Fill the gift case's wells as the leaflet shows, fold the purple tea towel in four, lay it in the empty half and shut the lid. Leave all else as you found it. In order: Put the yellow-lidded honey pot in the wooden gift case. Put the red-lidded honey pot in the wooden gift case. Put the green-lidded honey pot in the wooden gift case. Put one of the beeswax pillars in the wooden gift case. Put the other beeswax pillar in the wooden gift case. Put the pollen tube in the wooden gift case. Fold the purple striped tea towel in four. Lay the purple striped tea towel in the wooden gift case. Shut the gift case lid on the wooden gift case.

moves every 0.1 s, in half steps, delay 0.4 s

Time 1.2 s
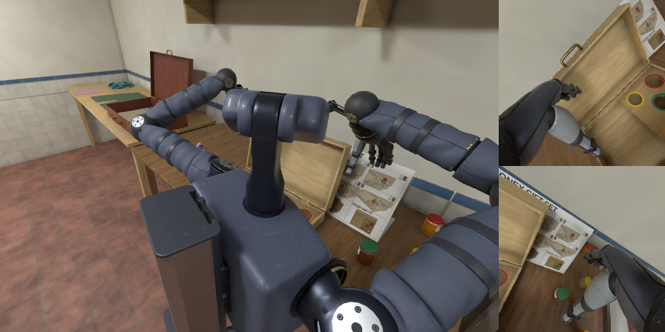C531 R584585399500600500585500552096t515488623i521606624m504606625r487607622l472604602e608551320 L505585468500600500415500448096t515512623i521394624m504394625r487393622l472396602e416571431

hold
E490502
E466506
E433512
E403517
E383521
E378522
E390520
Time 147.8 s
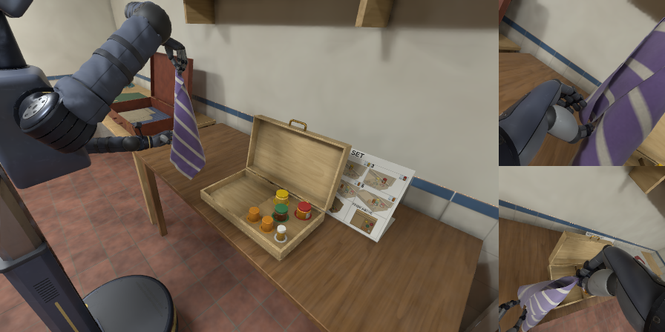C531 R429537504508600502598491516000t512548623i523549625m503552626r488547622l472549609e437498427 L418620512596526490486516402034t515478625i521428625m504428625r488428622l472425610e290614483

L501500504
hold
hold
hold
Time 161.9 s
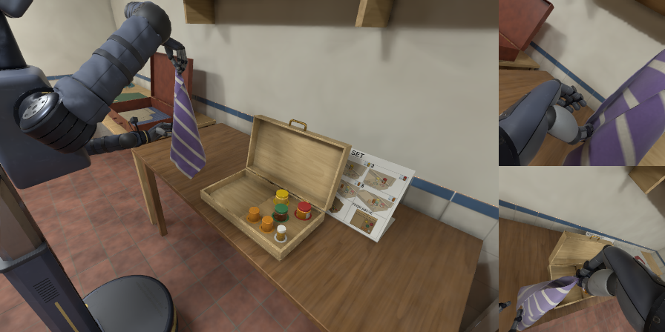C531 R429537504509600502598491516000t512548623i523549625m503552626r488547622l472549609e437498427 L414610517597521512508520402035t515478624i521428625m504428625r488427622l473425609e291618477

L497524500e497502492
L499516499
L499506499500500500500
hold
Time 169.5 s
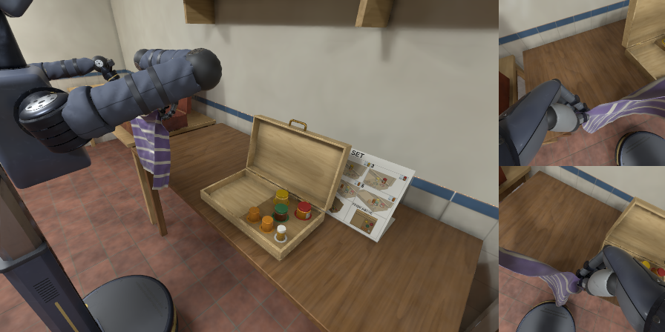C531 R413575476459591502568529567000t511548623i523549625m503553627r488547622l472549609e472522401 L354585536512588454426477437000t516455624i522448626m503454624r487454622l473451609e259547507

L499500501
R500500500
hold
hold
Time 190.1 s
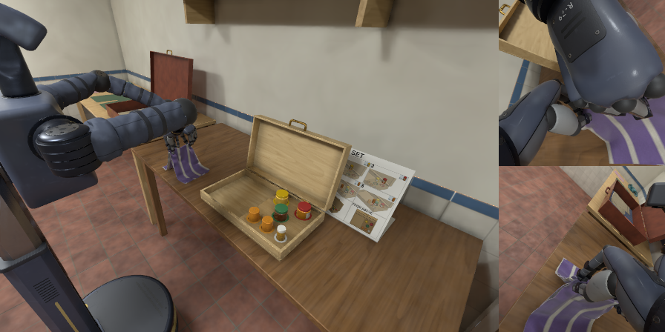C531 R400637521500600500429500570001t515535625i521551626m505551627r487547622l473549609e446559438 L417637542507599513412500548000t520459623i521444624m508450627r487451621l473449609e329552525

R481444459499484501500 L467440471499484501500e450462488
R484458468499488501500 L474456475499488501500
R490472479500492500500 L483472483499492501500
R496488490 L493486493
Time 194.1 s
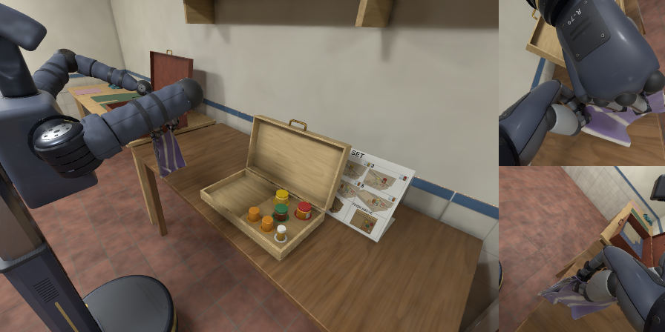C531 R391614504499600500414499551001t516535625i521551626m505551627r488547622l473549609e454543430 L402611529504599513404500527000t520459623i520444624m506450626r487451621l473449609e305533522

R511502499 L510502501 B525499444
B529498437
L506500499 B530498433
B529498436
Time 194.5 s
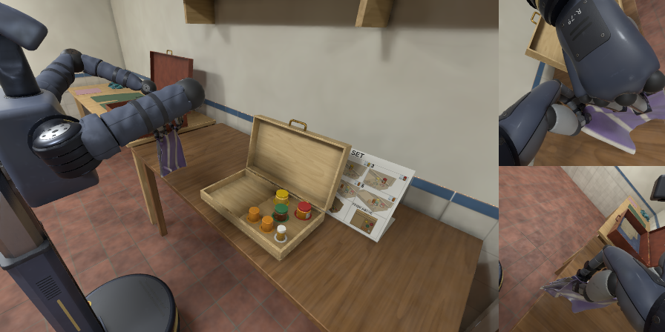C531 R395613503500600500416500555001t516535625i521551626m505551627r488547622l473549609e457543427 L407611528505599513405500530000t520459623i520444624m506450626r487451621l473449609e311533525

B526499443
B521499453
L496498500 B515499466
R496498500 B508500482
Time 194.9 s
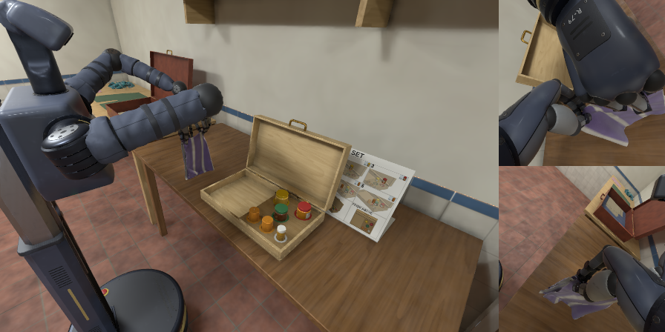C531 R429614499499600500430499571001t515535625i521551626m505551627r488547622l473549609e470542414 L446612521507599512413500550000t520459623i520444624m506450626r487451621l473449609e346533537

hold
R491498501 L490496503
R493498501
hold
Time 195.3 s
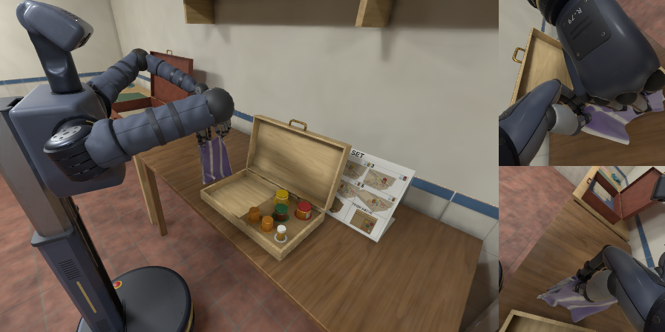C531 R448614493499600500440499580001t515535625i521551626m505551627r488547622l473549609e478543402 L468612513508599511421499561000t520459623i520444624m506450626r487451621l473449609e373533542

hold
hold
hold
hold
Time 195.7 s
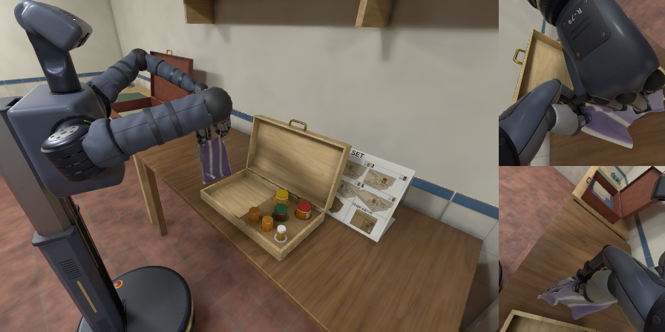C531 R447614494500600500440500580001t515535625i521551626m505551627r488547622l473549609e478543401 L467611513509599511421500561000t520459623i520444624m506450626r487451621l473449609e375533543

hold
hold
hold
hold
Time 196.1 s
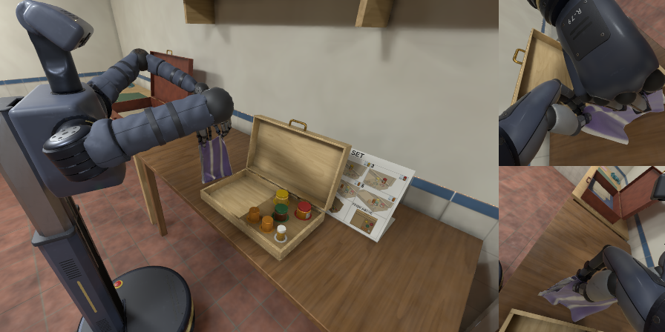C531 R448614493499600500440499580001t515535625i521551626m505551627r488547622l473549609e478543401 L467611513508599511421500561000t520459623i520444624m506450626r487451621l473449609e374533543

hold
hold
hold
hold
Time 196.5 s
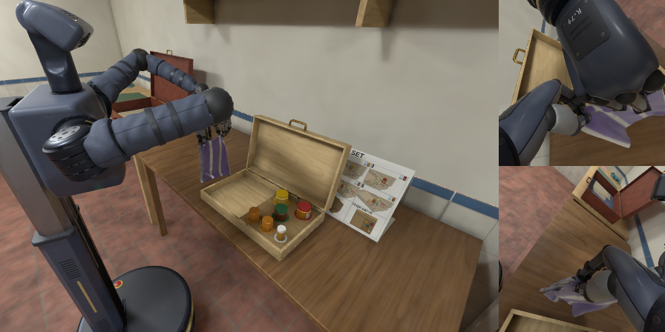C531 R448614493499600500440499580001t515535625i521551626m505551627r488547622l473549609e478543401 L467611513508599511421500561000t520459623i520444624m506450626r487451621l473449609e374533543

hold
hold
hold
hold
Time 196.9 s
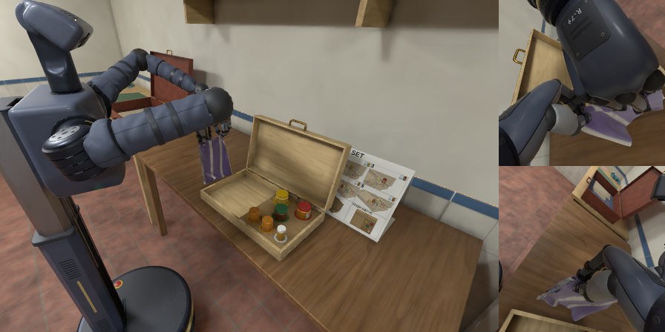C531 R448614493499600500440499580001t515535625i521551626m505551627r488547622l473549609e478543401 L467611513508599511421500561000t520459623i520444624m506450626r487451621l473449609e374533543

hold
hold
hold
hold
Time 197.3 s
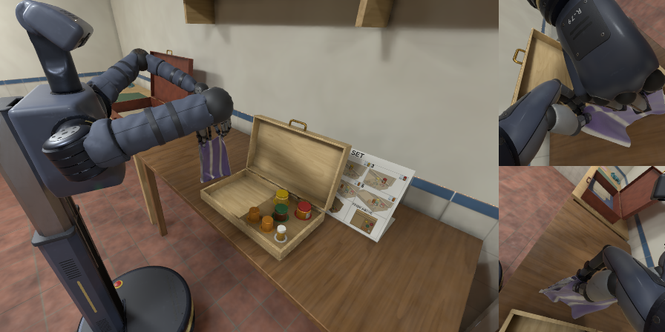C531 R448614493499600500440499580001t515535625i521551626m505551627r488547622l473549609e478543401 L467611513508599511421500561000t520459623i520444624m506450626r487451621l473449609e374533543

hold
hold
hold
hold
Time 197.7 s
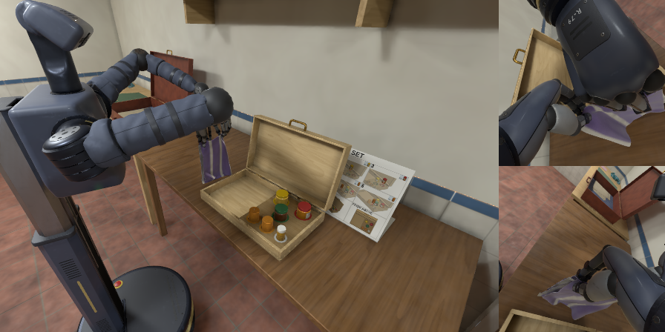C531 R448614493499600500440499580001t515535625i521551626m505551627r488547622l473549609e478543401 L467611513508599511421500561000t520459623i520444624m506450626r487451621l473449609e374533543

hold
hold
hold
hold
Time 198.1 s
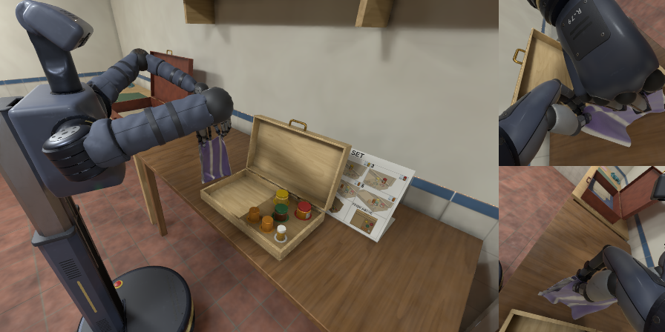C531 R448614493499600500440499580001t515535625i521551626m505551627r488547622l473549609e478543401 L467611513508599511421500561000t520459623i520444624m506450626r487451621l473449609e374533543

hold
R502500496 L502500496
R512508486 L512506486
R526516474 L526514474
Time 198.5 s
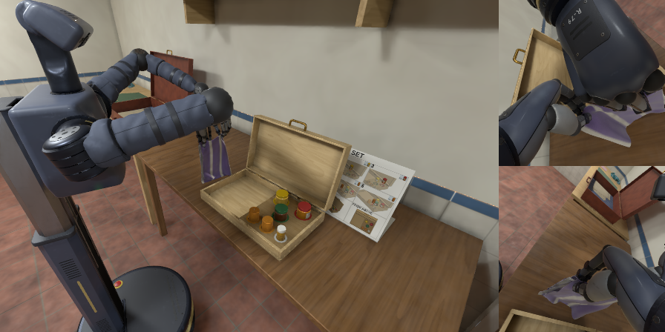C531 R448614493499600500440499580001t515535625i521551626m505551627r488547622l473549609e478543401 L467611513508599511421500561000t520459623i520444624m506450626r487451621l473449609e374533543

R537524461 L540522460
R545530453 L548528451
R548534451498502499500 L552532448
R547536452 L552536448
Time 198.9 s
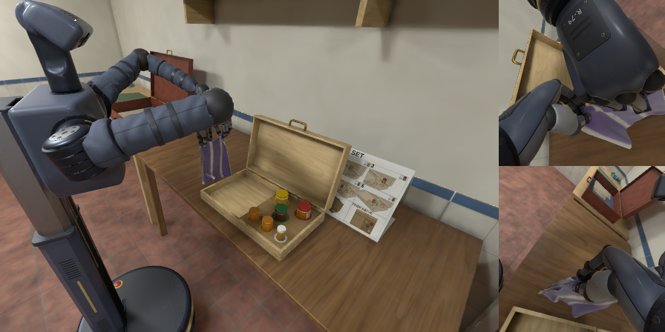C531 R449615492500600500440500580001t515535625i521551626m505551627r488547622l473549609e479543400 L469612511508599511421500561000t520459623i520444624m506450626r487451621l473449609e376533542

R545538453 L551540449
R545540453 L548542451
R544542455 L546542452
R541542456 L544542455
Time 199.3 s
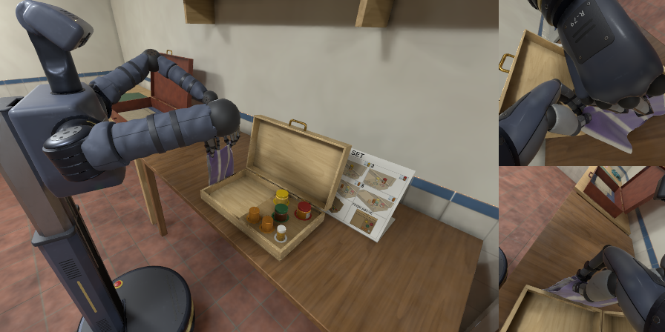C531 R460622482500600500440500580001t515535625i521551626m505551627r488547622l473549609e483547391 L480619501508599511421499561000t520459623i520444624m506450626r487451621l473449609e390533536

R539544458 L541544458
R538544459 L538546459
R537544461 L540548460
R537544463 L540548460
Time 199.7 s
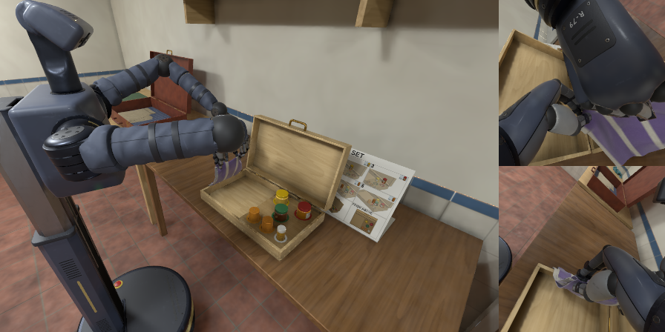C531 R469631472500600500440500580001t515535625i521551626m505551627r488547622l473549609e486553381 L490629490508599511421499561000t520459623i520444624m506450626r487451621l473449609e405537527

R537544463 L537546461
R533542466 L534544464
R529536471 L529540471
R523532475 L526536474
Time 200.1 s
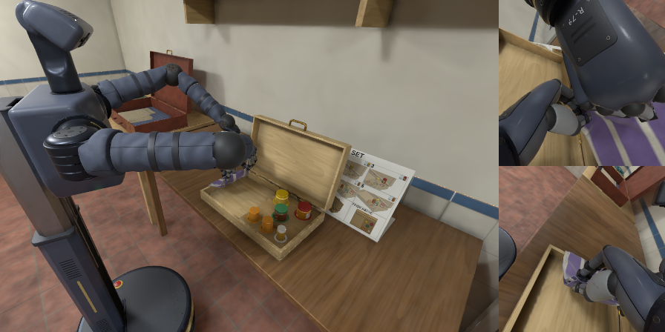C531 R477640464500600500440500580001t515535625i521551626m505551627r487547622l473549609e488561374 L498638482508599511421500561000t520459623i520444624m506450626r487451621l473449609e417545518

R522532477 L523534475
R523532475 L523534475
R523532475 L525534476
R522530477 L522534477
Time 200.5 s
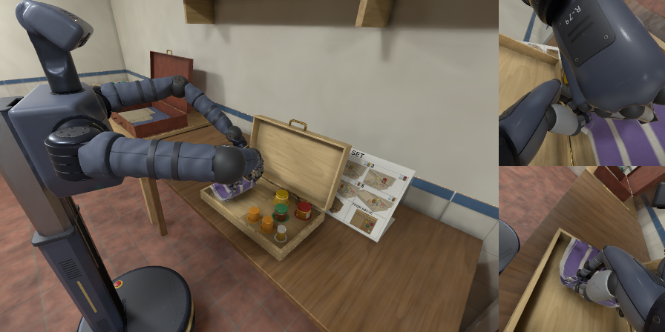C531 R485649456500600500440500580001t515535625i521551626m505551627r488547622l473549609e488567369 L506648474508599511421500561000t520459623i520444624m506450626r487451621l473449609e424555510

R519526480 L519530480
R515520484 L515522484e502540484
R507512492 L507512492
hold
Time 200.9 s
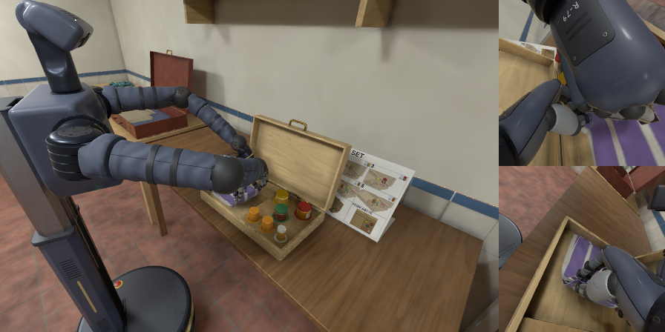C531 R491657450500600500440500580001t515535625i521551626m505551627r487547622l473549609e487572366 L512657468508599511421500561000t520459623i520444624m506450626r487451621l473449609e428564504

hold
hold
hold
hold
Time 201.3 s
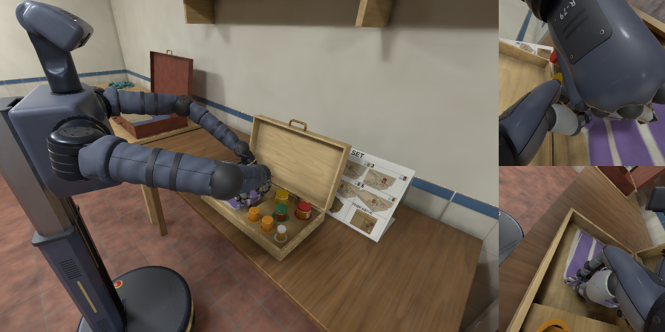C531 R493661447500600500440500580001t515535625i521551626m505551627r487547622l473549609e487576365 L515661465508599511421500561000t520459623i520444624m506450626r487451621l473449609e429573499

hold
R497496503t504535483i498481491m499489494r500501500 L497496503t499474487
R493492506t503528488i498487494m499493495r500503500l499503500 L493492506t498482492i500508498m498507496r500497501l499497500
Rt501507496i500503499m500506498r500512500l499510501 L496494505t496503499i500495500m498492498r500489501l498488501
Rt501489499i501518500m500517499r500521500l499524501 Lt495517501i501487501m499482499r499477502l499482500
Rt501485500i502517500m501516499r500516500l500520500 Lt495520501i500486501m500482500r500482500
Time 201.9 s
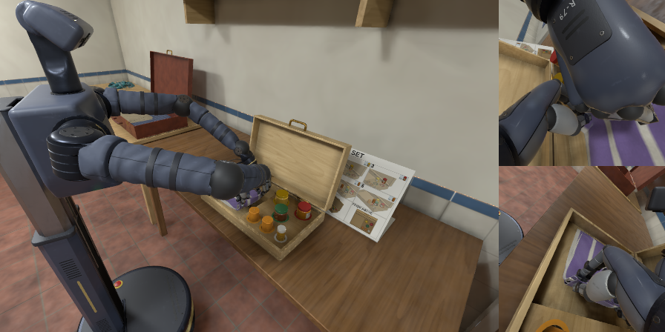C531 R493661447500600500440500580001t515535625i521551626m505551627r487547622l473549609e487576365 L515661465508599511421500561000t520459623i520444624m506450626r487451621l473449609e429572499

Rt500484501i501517499m501515500l501511499 Lm500485500
Rt500493500i500506499m501506500r500506500l501504499 Lt499506501i500497501m500494500l501494500
Rt500499500i500501500 Ll501496500
hold
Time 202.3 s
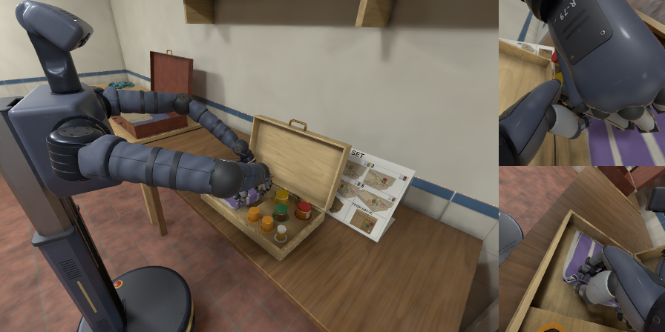C531 R492660448500600500440500580006t515537623i520556626m504558625r487558622l471560610e487575365 L514660466508599511421500561007t517462623i521439624m504443625r487440623l471438610e429571501

R498496499t500496500i500504500m500504500r500506500l500505500 L499496502t500503500i500497500m500497500r500496500l500495500
R496480498l500505500 L501480503t500504500i500495500m500496500r500495500l500495500
R495460496i500504500 L505458504
R492444493 L509440506i500498500
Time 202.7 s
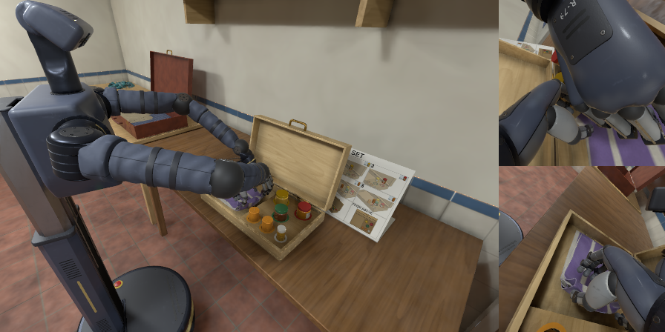C531 R492660448500600500440500580034t515522624i521571625m504571625r487570622l472572609e487575365 L514660466508599511421500561033t515478625i521429626m504429625r487429622l472427609e429571501

R489432491 L508432507
R490428494 L505428509
R491434494 L504434510
R494460498e500456496 L504460506e494480509
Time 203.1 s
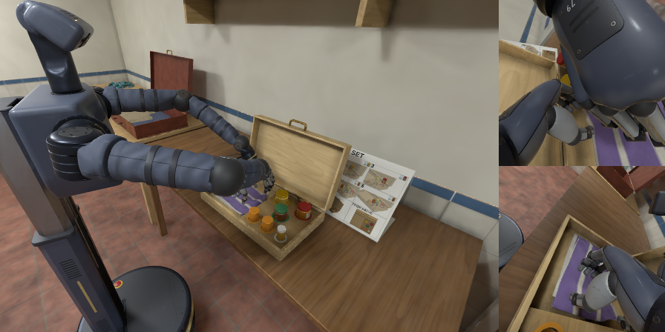C531 R492654448500600500440500580041t515519624i521575625m504575625r487576622l472577609e487572364 L515654467508599511421500561041t514481625i521425626m504425625r487425622l472423609e429568502

R498488499e501450513 Le497496501
Re500454522 L500500500
Re498456525
Re496454526
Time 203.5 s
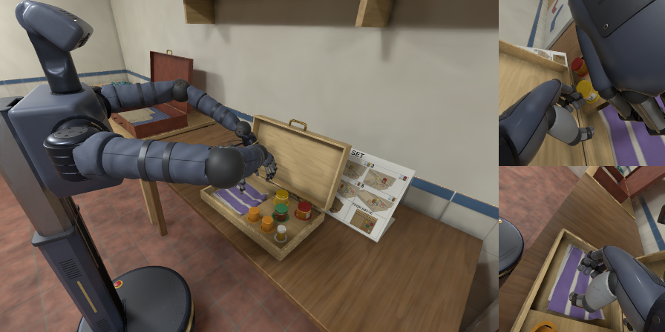C531 R489639446500600500441500580042t515518624i521575625m504575625r487576622l472577609e487563359 L517639469509599511420500561041t514481625i521425626m504425625r487424622l472422609e427558505

Re495458528
Re494460530
Re492462529
Rt500502500i500498500m500499500r500498500l500499500e492466531 L499500502
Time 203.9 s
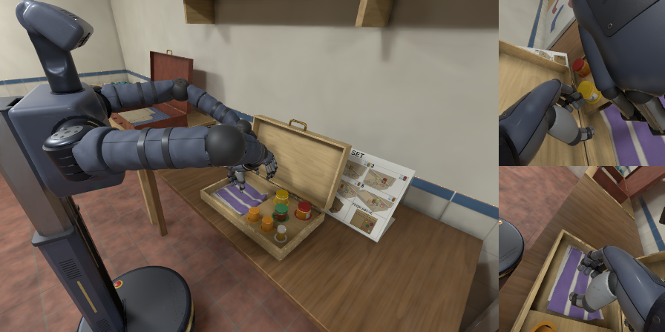C531 R490639446500600500440500580042t515518624i521575625m504575625r487576622l472577609e487552363 L517639468508599511421500561041t514481625i521425626m504425625r487424622l472422609e427557505

R506478502503506499500t500504500r500496500l500497500 L484484513498498499500
R512450507508514497500t500501500i500499500r500499500l500500499e493472474 L465462529496496498500
R519440512510522496500t500505500i500497500m500499500r500498500l500498500e496482457 L441456543494496498500
R527444518510528496500t501515497i500492498m500496499e497492460 L423464551494496498500
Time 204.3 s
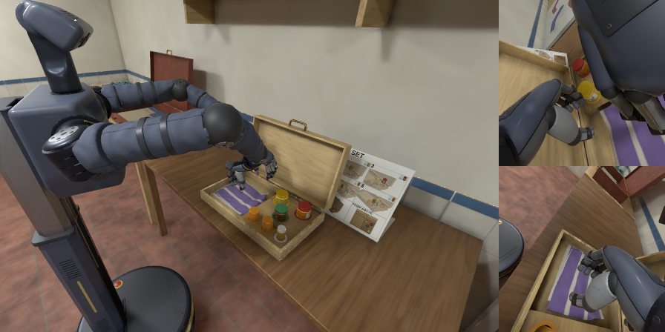C531 R490639446500600500441500580042t515518624i521575625m504575625r487576622l472577609e486543369 L517638468508599511421500561041t514481625i521425626m504425625r487424622l472422609e427557505

R532448522513532495500t500499500i500499500m499500500e495488470 L416472557494494498500
R535452525513532495500t500497501i500501501m500498501e491480479 L414474558494494500500
R535452525513532495500i500503501e489474489 L414474558494494500500
R534450522513532495500m500499500 L414474558494494500500
